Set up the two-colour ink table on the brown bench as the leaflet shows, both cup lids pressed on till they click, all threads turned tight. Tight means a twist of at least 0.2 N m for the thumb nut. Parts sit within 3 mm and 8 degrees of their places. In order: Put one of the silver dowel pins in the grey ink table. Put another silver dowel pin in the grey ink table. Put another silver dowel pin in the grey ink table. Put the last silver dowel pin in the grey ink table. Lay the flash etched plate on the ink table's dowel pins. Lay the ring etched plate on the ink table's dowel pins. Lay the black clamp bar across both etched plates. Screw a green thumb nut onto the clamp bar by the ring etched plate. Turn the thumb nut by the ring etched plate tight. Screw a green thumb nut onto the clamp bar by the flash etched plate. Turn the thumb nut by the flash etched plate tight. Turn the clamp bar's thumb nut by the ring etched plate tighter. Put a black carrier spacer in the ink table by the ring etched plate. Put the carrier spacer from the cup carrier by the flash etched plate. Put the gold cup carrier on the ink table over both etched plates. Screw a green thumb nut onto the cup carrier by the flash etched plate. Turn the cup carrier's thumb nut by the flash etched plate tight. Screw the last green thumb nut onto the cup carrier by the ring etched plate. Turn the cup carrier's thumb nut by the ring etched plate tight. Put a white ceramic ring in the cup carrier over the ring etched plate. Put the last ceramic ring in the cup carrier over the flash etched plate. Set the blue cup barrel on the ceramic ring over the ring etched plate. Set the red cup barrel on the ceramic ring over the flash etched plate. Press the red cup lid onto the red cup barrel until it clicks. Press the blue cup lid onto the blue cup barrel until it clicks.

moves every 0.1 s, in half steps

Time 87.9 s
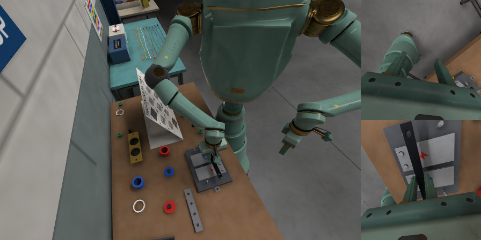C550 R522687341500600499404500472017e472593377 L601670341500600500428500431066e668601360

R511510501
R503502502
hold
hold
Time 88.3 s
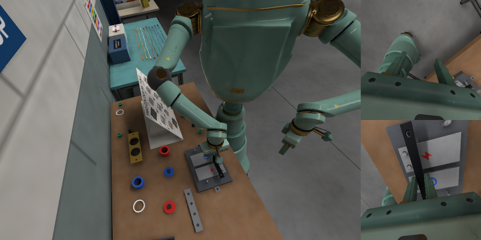C550 R523688341500600499404500472017e473594377 L600670341500600500428500431066e668601361

R500498500
R501502498
R504506497
R504506500
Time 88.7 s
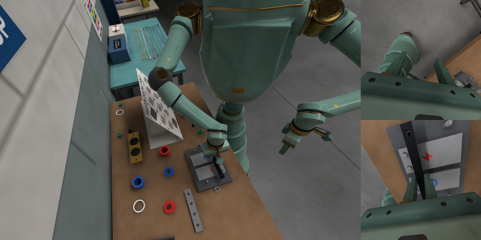C550 R524689341500600499404500472017e474595377 L600670341500600500428500431066e668601361

R502506501
R500508500
R500508500
R501508503
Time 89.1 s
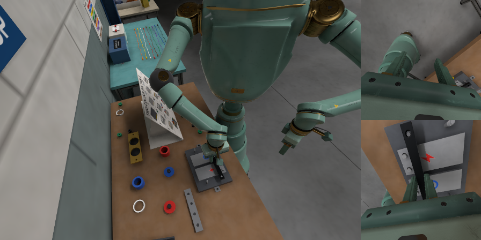C550 R524691341500600499404500472017e475596377 L600670341500600500428500431066e668601361

R501508503
R500508500
R500508500
R500508500
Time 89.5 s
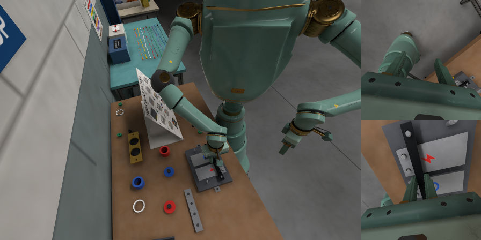C550 R524694341500600499404500472017e476598377 L600670341500600500428500431066e668601361

R500508500
R499508502
R499506502
R500504500
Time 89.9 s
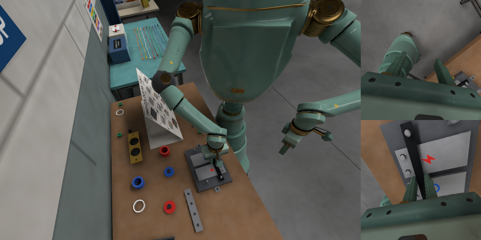C550 R524695341501600498404500472017e476599378 L600670341500600500428500431066e668601361

hold
hold
R500498500
hold
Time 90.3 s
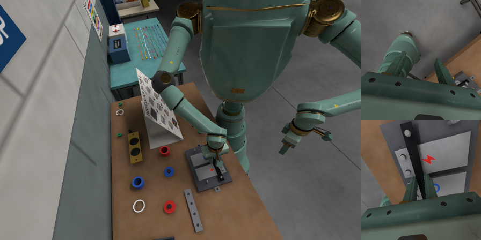C550 R524695341500600498404500472017e476599378 L600670341500600500428500431066e668601361

hold
hold
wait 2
R502498501500500500524
R501500503
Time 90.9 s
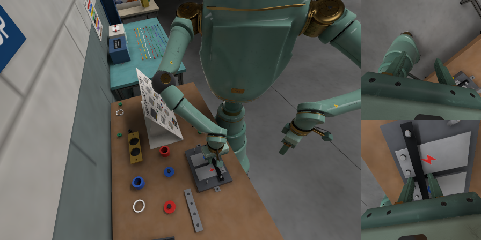C550 R524695341500600498404500472041e476599378 L600670341500600500428500431066e668601361

hold
hold
hold
R500494500
R500484500
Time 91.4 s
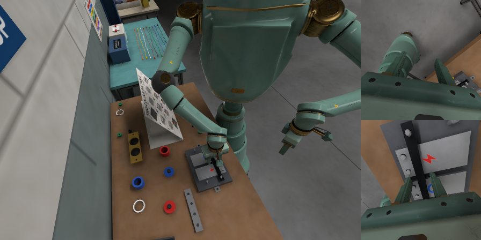C550 R524694341500600499404500472041e476599378 L600670341500600500428500431066e668601361

R496476511500482500500
R492472530500452500500
R488476546500434500500
R484484553502430501500
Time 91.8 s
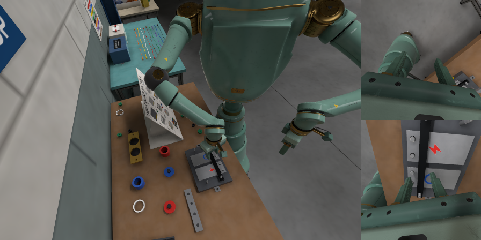C550 R522689348501600498421499439041e470595379 L600670341500600500428500431066e668601361

R484492557502428501500
R485494556502428501500
R485496556502428501500
R484498557500430500500e474490513
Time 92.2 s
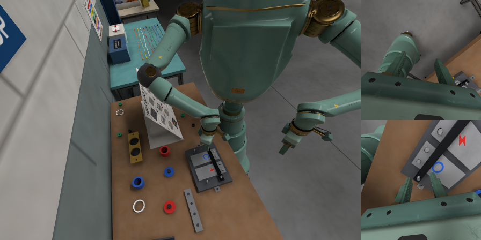C550 R519688360500600499465499407041e463593382 L600670341500600500428500431066e668601361

R486498558500428500500
R486498558502428501500
R485498556502430501500
R485498556500430500500e474504522
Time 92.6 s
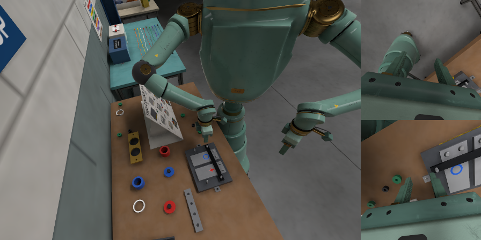C550 R515688373500600499518499402041e458592385 L600670341500600500428500431066e668601361

R485500556500428500500e473512528
R486504558500428500500e472520535
R485510556500430500500e477522533
R487516552502430501500e481528535
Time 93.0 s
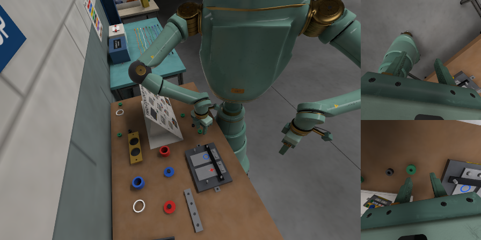C550 R512689384500600499562499422041e452595392 L600670341500600500428500431066e668601361

R490522543502438501500e488528530
R493528526500448500500e495524520
R496522511498466499500e498518512
Re499510506
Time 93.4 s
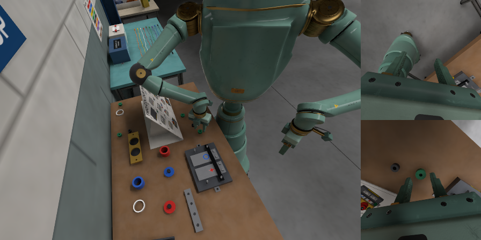C550 R511694390500600499588499452041e450600397 L600670341500600500428500431066e668601361

R500500500500498500500
hold
hold
R501508503
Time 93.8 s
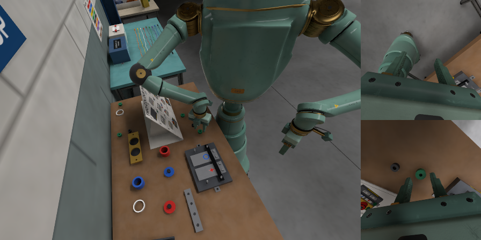C550 R511694390500600499588499452041e450601397 L600670341500600500428500431066e668601360

R501520503
R502528501
R502532501
R502524501
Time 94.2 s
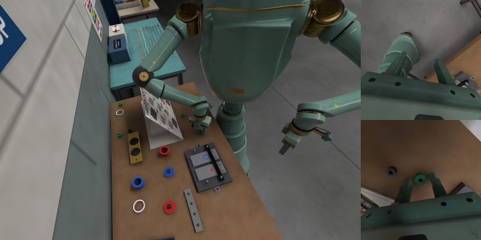C550 R511701390500600499588500452041e452604398 L600670341500600500428500431066e668601360

R501510503
R499502502
hold
R500500500500500500460
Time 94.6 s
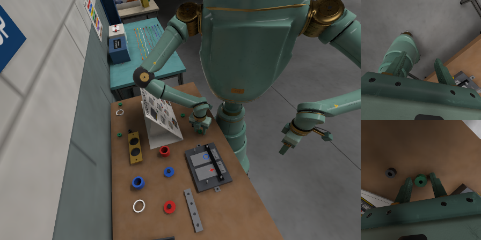C550 R511702390500600499588499452041e453605398 L600670341500600500428500431066e668601360

hold
hold
hold
hold
R501488498500490500500
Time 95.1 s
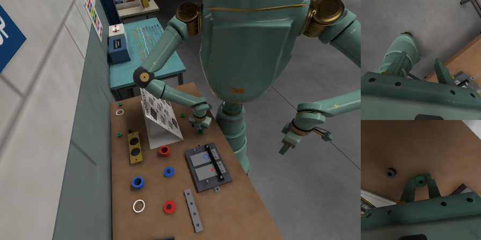C550 R511702390500600499588499452025e453605398 L600670341500600500428500431066e668601360

R500472496500474500500e494482494
R502460485500456500500e493480496
R508452470500442500500e498470483
R511454456500434500500
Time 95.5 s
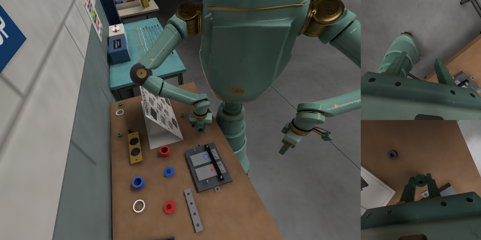C550 R512692385500600499599500488025e452600396 L600670341500600500428500431066e668601361

R514464446502432501500
R515474440502432501500
R514480437500434500500
R515486435500434500500
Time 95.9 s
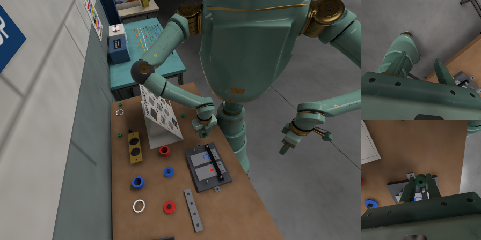C550 R515687372500600499592501538025e457591386 L600670341500600500428500431066e668601360

R515492435500434500500
R513500448500442500500
R508508465498456499500
R504510481498474499500
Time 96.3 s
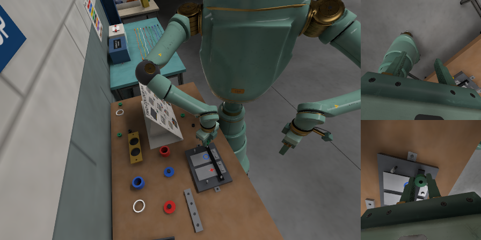C550 R518688362500600499571501570025e463589381 L601670341500600500428500431066e668601360

R501506494
R500500500500498500500
hold
hold
R502502501
